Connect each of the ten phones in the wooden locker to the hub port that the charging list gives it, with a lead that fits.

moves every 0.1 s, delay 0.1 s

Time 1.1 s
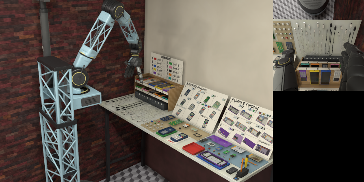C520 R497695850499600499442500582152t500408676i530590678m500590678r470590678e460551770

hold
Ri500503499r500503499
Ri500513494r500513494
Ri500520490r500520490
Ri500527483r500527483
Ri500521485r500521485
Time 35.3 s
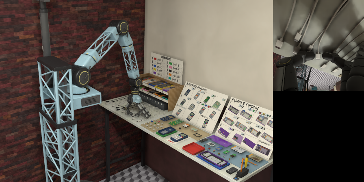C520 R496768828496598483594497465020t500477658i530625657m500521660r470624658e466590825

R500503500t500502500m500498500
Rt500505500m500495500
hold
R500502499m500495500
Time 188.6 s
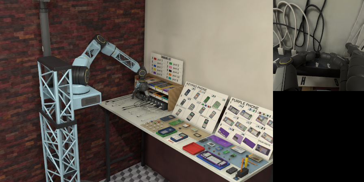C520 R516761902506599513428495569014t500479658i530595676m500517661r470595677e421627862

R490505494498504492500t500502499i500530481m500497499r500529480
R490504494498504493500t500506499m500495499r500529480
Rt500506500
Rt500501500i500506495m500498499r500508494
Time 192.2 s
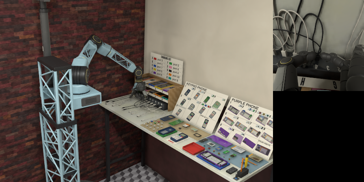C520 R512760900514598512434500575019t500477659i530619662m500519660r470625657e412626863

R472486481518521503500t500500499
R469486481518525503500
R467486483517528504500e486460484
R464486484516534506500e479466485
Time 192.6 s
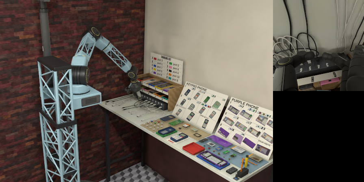C520 R500755893518593531462478590021t500477658i530619662m500521660r470625657e408607857

R462487486515540508500e475469485
R461489489513543510500e476471485
R463491492510544510500e482470483
R467493495508545510500e492470482
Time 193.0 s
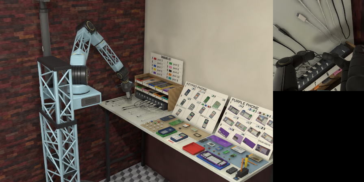C520 R485750888527590535520459589021t500477658i530619662m500521660r470625657e399595851

R468495498507546511500e504469481
R470498499506546510500e517471481
R472500501504545510500e527475482
R474502501503545510500e531482486
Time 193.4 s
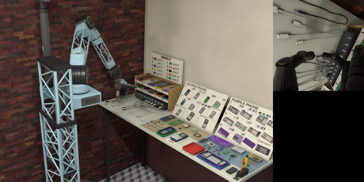C520 R475749888534591526568458560021t500477658i530619662m500521660r470625657e400586845

R477502501502546510500e533489490
R478505501501546510500e533496495
R479508500499546511500
R481511499497545512500
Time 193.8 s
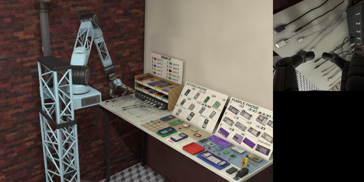C520 R465751887532594507595468504021t500477658i530619662m500521660r470625657e410581841

R483513498496543514500
R488514496495539515500
R492514495494533516500
R495514493494526516500
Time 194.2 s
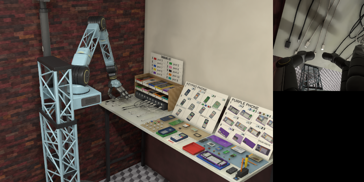C520 R457756885510599486583484446021t500477658i530619662m500521660r470625657e428587842

R497513494496519514500
R499510494498510509500
R499507495499503504500
R499505497
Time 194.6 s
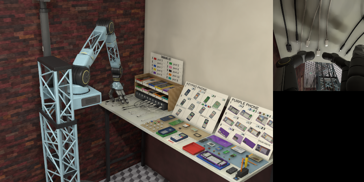C520 R455760883495598482574492433021t500477658i530619662m500521660r470625657e439591841

R500504498
R501503498
hold
hold
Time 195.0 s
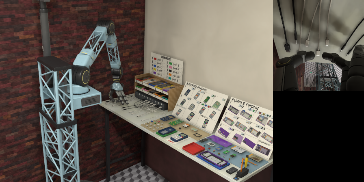C520 R454761882494598482574492433021t500477658i530619662m500521660r470625657e440592842

hold
R500507497500501500500
R500513495
R499516495500501501500
R500512497
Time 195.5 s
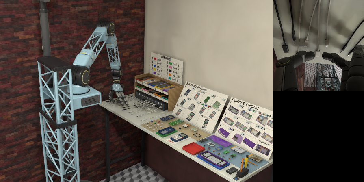C520 R454765881494598482573492432021t500477658i530619662m500521660r470625657e441595843

R500508498e506505501
Rt500502500m500499500
R500501500t500505500m500495500
hold
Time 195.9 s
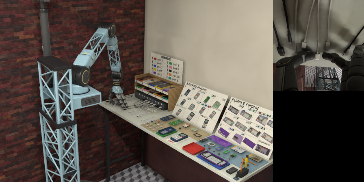C520 R454768881493598482573493432019t500478658i530619662m500520660r470625657e443596843

Rt500504500m500495500
Rt500503500m500495500
Rt500503500m500495500
Rt500503500m500495500
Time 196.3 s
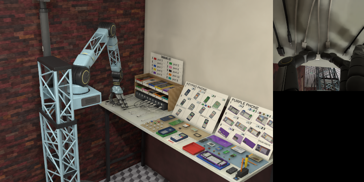C520 R454768881493598482573493432009t500482658i530619662m500514660r470625657e443596843

Rt500501499m500497498r500499501
Rt500501498i500503497m500496497r500496504
Rt500503498i500502498m500494497r500493506
Rt500504498i500501499r500495505
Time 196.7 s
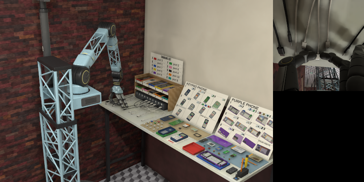C520 R454768881493598482573493432008t500482658i530618663m500513660r470623659e443596843

Ri500501499m500493497
Rt500505498i500501499r500497502
Ri500501499m500492496
hold
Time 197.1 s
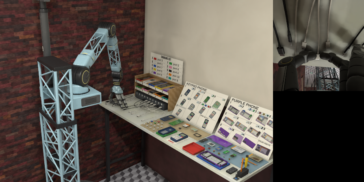C520 R454768881493598482573493432007t500482658i530614666m500513660r470615665e443596843

Rt500506497i500501499m500490495r500502499
R500500500
R500499500t500507496i500501499m500489494r500502499
R500497500
